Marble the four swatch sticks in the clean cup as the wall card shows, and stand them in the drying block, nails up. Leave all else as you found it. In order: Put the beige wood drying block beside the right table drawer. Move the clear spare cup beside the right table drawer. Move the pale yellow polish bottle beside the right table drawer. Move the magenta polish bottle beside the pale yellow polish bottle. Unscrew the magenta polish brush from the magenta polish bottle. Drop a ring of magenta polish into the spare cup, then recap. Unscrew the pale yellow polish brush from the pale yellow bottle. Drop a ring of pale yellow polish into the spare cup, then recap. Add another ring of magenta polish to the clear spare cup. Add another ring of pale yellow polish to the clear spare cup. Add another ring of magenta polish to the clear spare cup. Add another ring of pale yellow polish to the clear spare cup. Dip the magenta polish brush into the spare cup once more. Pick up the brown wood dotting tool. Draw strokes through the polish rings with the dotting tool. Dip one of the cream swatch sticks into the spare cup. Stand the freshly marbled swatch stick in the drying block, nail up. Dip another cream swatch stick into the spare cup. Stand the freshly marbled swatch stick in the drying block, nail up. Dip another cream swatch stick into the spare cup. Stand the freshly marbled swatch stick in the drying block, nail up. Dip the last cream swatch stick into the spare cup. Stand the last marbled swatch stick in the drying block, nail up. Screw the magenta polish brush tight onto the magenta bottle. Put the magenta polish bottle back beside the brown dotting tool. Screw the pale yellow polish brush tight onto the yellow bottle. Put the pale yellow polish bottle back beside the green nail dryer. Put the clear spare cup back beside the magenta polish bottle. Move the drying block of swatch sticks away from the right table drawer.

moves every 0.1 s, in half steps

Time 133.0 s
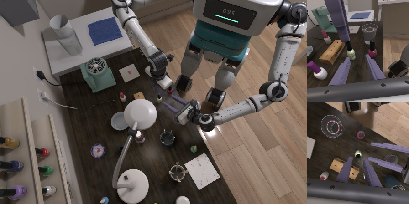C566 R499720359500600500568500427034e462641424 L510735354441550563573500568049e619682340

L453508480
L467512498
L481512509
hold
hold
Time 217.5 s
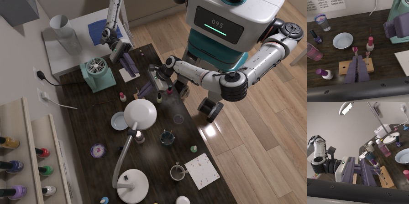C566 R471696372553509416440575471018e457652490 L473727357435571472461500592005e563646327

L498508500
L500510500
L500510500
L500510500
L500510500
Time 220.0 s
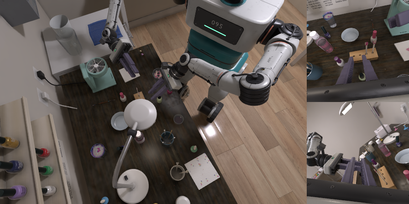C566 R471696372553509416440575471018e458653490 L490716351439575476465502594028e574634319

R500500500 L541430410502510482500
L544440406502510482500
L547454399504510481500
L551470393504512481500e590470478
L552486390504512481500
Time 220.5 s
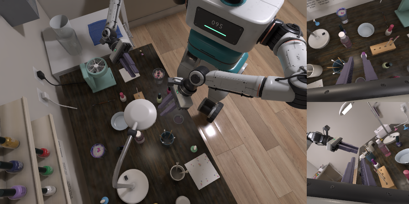C566 R471696372553509416441575471018e458653491 L503703324450585483475504597028e600620310

L552496390504512481500
L552502388504512481500
L554504388504512481500
L554504390504514481500
L552502390504514481500
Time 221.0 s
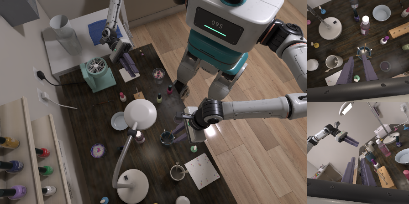C566 R471696372553509416440575471018e458653491 L518703294464593493487503599028e615625305

L552502390504512483500
L552502390502512484500
L549502397502512486500e484512498
L543504410502510488500
L527518432501506490500
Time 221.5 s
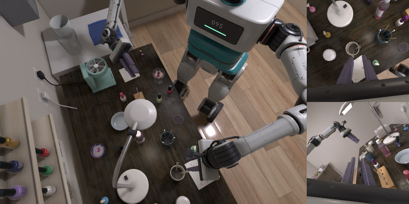C566 R471696372553509416440575471018e458653491 L530704269475597499496500600028e613631304

L512532456499504494500
L501532480
L497524492
L496514499
hold
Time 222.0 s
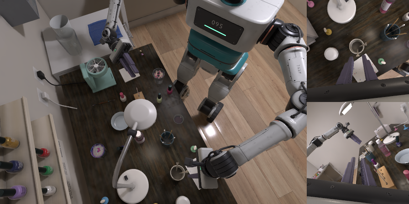C566 R471696372553509416440575471018e458653490 L531710263477597500498500600028e609635304

hold
hold
R511500507505496493508 L498512498
R524498513512494484500 L496526499
R543496523519488475500 L492536499
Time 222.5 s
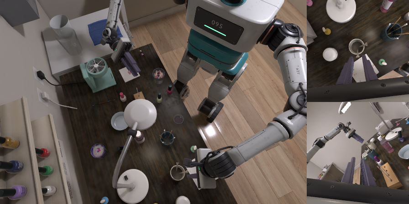C566 R475696374557510418448581474022e458652491 L530714263478597500498500600028e608637304

R561494532526484466500 L492536499
R570492539533482459500 L492532501
R572492541533480457500 L494522499
R561494536529482462500 L498512498
R550494528524484469500 L500504500500502500481
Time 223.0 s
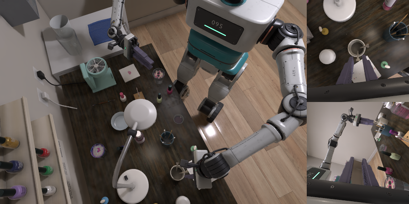C566 R491694383571509430480598492026e459651493 L529721263477597499498500600028e606641304

R535494520515490478500
R524498513508494487500
R511500507505496493500
R502500502
L500500500500498500497
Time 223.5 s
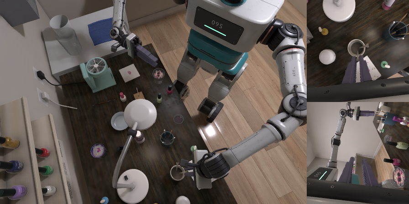C566 R497693386576506435492600500026e459651493 L529721263477597500499500600010e606641304

L500498500
L500484500
L500468500
L498444500
L500424502
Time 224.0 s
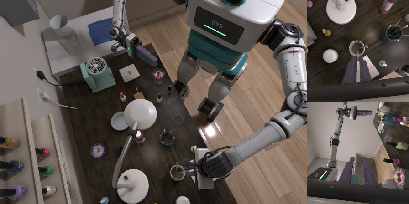C566 R497693386576506435492600499026e459651493 L529711263477597499498500600010e607638304

L503408506502502500500
L508410517504504503500
L525432551508510515500
L544458587513516524500e626488496
L554472606518520530500e637506502
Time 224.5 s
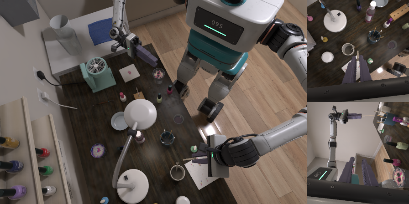C566 R496693386576506435492600499026e459651493 L534694274468595506505495600010e623630304

L551480614520522534500e635524513
L542484622521524538500e628538522
L533484627522524542500
L521484630522526546500
L509486634521526550500
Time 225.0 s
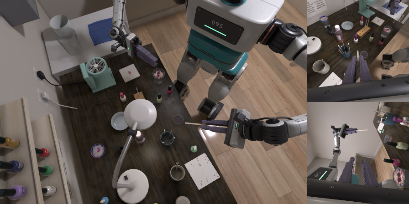C566 R497693386576506435492600499026e459651493 L544688310438571534534485593010e655639310

L501486635521524552500
L495488634521524554500
L487492631521522556500
L476500626521520556500
L456514613519518554500e465550480
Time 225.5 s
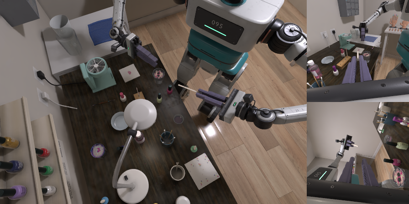C566 R497693386576506435492600499026e459651493 L541687345423527557558493581010e667651317

L438528597517514550500e435574468
L429538578512510543500
L430538564511506535500
L438524550507504525500
L449512541504502514500
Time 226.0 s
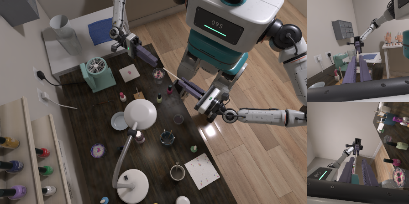C566 R497693386576506435492600500026e459651493 L524694363424496564564504576010e647674312

L463504529
L478502519
L491500509
hold
hold
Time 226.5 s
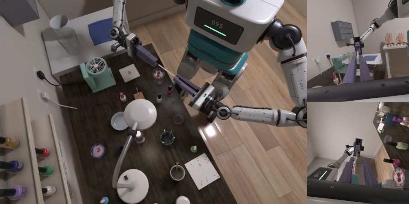C566 R497693386576506435492600499026e459651493 L519694367424494565564505576010e642678311

hold
L493500505
L483500512
L478500517
L476500519
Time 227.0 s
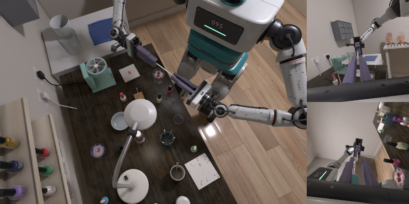C566 R497693386576506435492600499026e459651493 L515694370424494565564505576010e639680311

L480500517498500500500
L487498512
L495498507
L498500502
hold
